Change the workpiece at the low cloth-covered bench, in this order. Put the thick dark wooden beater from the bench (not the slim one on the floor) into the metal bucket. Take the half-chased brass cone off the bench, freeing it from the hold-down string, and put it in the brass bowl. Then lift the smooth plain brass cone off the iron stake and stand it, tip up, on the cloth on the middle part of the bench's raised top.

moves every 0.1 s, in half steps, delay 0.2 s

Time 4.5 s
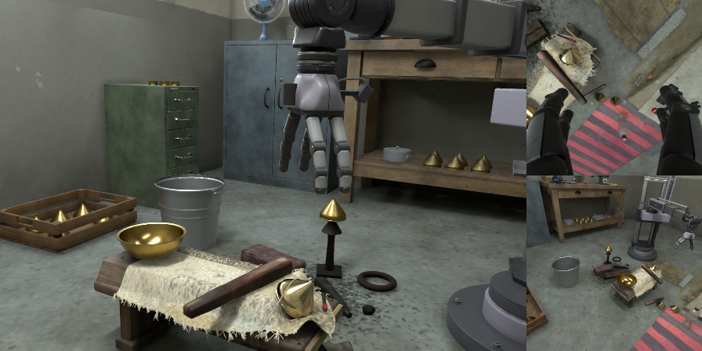C513 R520535412500600500528500404126t518426647i518574647m482574647r482426647e541474425

hold
R500502500
R500510500e500510500
R500522500e500522500
R500536500e500536500
R500546500e500544500
R500554500e500548500
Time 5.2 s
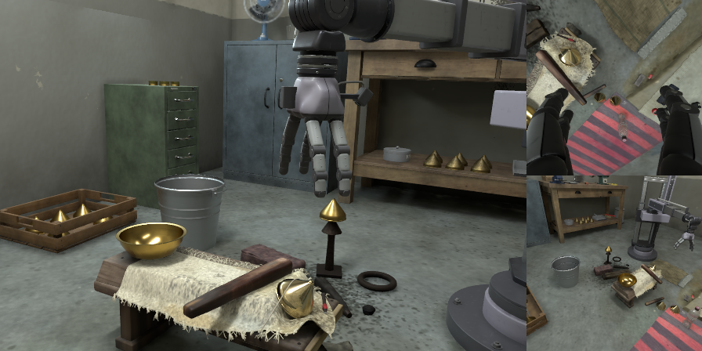C513 R520537413500600500528500404126t518426647i518574647m482574647r482426647e541476425

R500562500e500548500
R500562500e500548500
R500558500e500546500
R500560500e500546500
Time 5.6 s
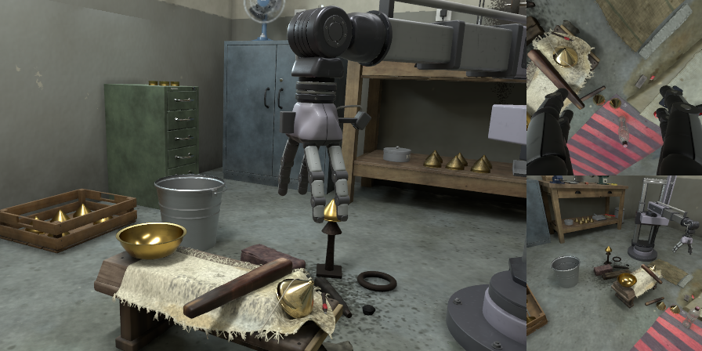C513 R520547413500600500528500404126t518426647i518574647m482574647r482426647e541485425

R500560500e500546500
R500560500e500548500
R500562500e500546500
R500560500e500546500
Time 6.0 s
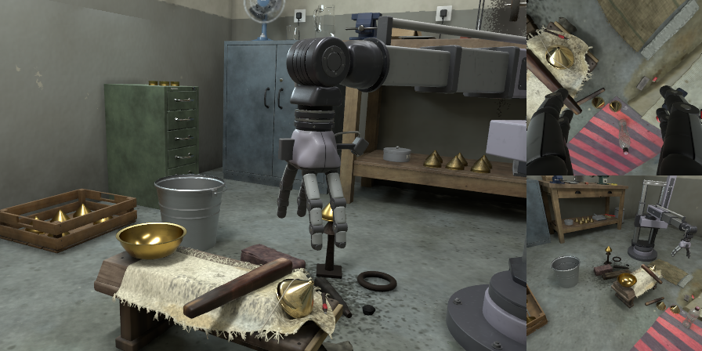C513 R520557413500600500528500404126t518426647i518574647m482574647r482426647e541495425

R500558500e500546500
R500560500e500548500
R500562500e500548500
R500560500e500546500
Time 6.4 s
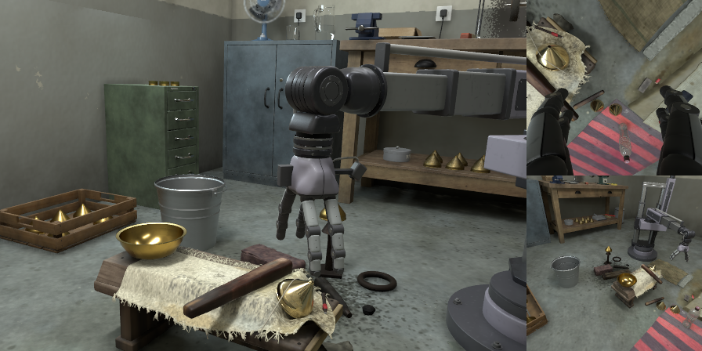C513 R520567413500600500528500404126t518426647i518574647m482574647r482426647e541505425

R500560500e500548500
R500560500e500548500
R500558500e500548500
R500552500e500546500
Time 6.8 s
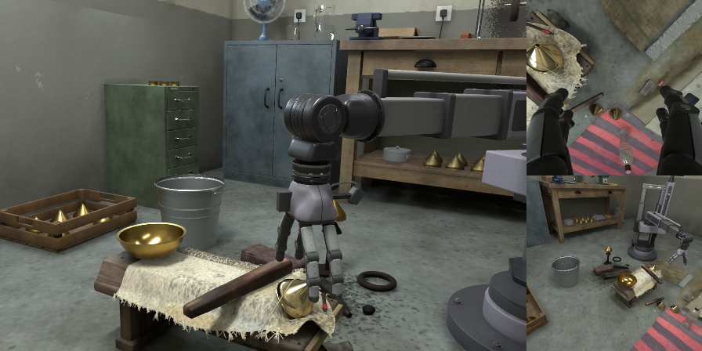C513 R520577413500600500528500404126t518426647i518574647m482574647r482426647e541515425

R500542500e500542500
R500526500e500526500
hold
hold
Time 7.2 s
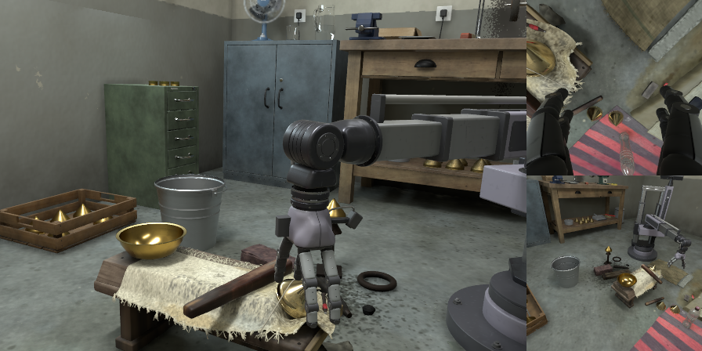C513 R520587413500600500528500404126t518426647i518574647m482574647r482426647e541525425

hold
R497500503500508500500t500505500i500495500m500495500r500505500
R491502508502516499500t500511500i500489500m500489500r500511500
R484502516502528499500t500512500i500489500m500489500r500511500
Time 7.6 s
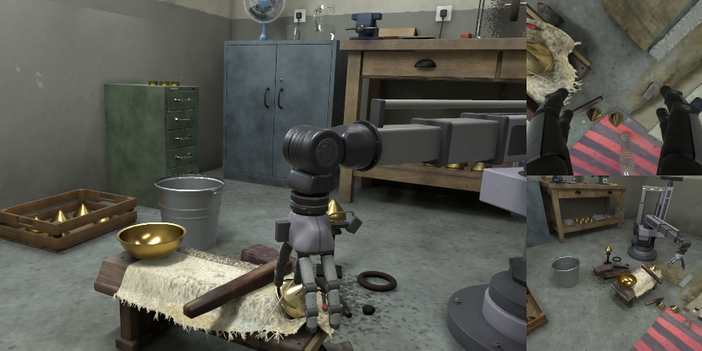C513 R520588413500600500528500404126t518426647i518574647m482574647r482426647e541526425

R478500521503538497500t500510499i500489499m500489499r500511499
R475498526503548497500t500507500i500489500m500489500r500511500
R472500528504554499500t500505500i500489500m500489500r500511500
R470500530506554498500t500505500i500488500m500488500r500512500
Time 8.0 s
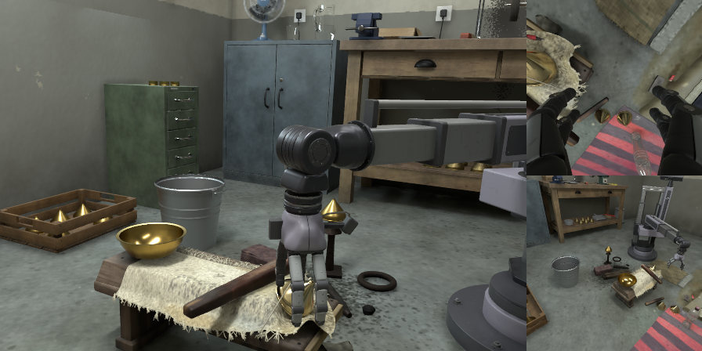C513 R517588415501600501511501401106t518439647i518561647m482561647r482439647e538526427

R469500531506556498500t500506500i500489500m500489500r500511500
R469500531506556498500t500507500i500489500m500489500r500511500
R471500531506556501500t500508500i500490500m500490500r500510500
R470500530507556499500t500509500i500495500m500495500r500505500
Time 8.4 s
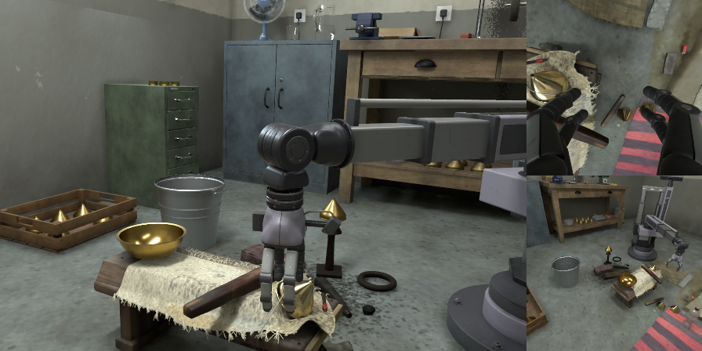C513 R511588421504600504473504404086t518446647i518548647m482548647r482452647e531526431

R470500530507556499500t500509500i500496500m500496500r500504500
R470500530507554499500t500509500
R470500530507554502500t500504500i500488499m500488499r500512499
R470498530507554502500t500501500i500499500m500499500r500501500
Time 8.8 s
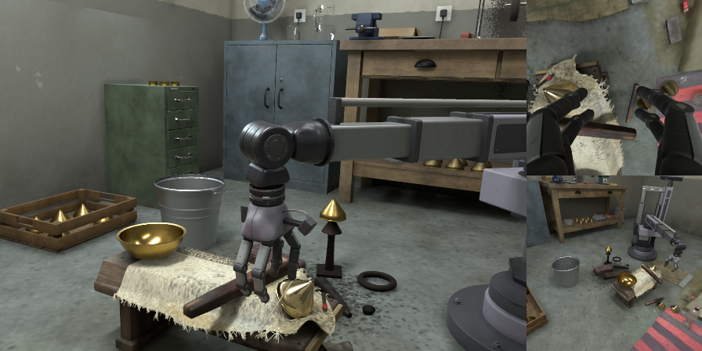C513 R505588428506600506438509422067t518456647i518540647m482540647r482460647e524526434

R470498530508556501500t500504499i500496499m500496499r500504499
R470498530508556501500t500502500i500505500m500505500r500495500
R470500530510554502500i500503500m500503500r500497500
R469500531510554502500
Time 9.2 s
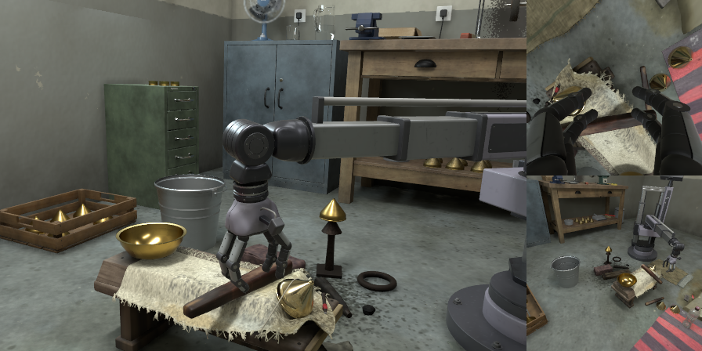C513 R499587434508599508413511452058t518461647i518535647m482535646r482465647e517526439

R470498530510554502500
R472498528508554504500
R472498528509556505500
R470498530511556504500
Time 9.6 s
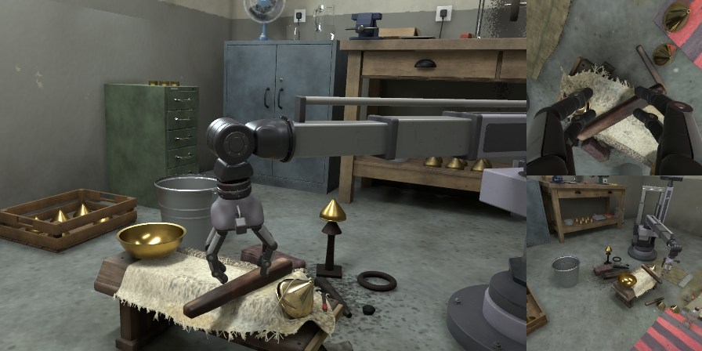C513 R493587440511599511401512489059t518462647i518537646m482537646r482463646e509526442

R470498530511554504500
R469498531511554504500
R470498530511554504500
R473498527509548505500
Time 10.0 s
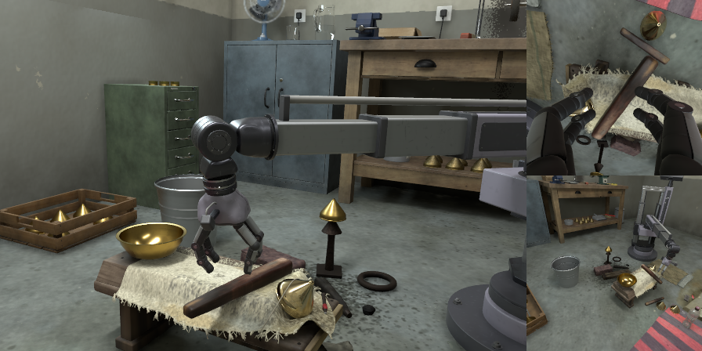C513 R487587446513598514404508528059t518462647i518537646m482537646r482463646e503526446

R478498523509542505500
R483500517508532504500
R486500511505524503500
R492500506
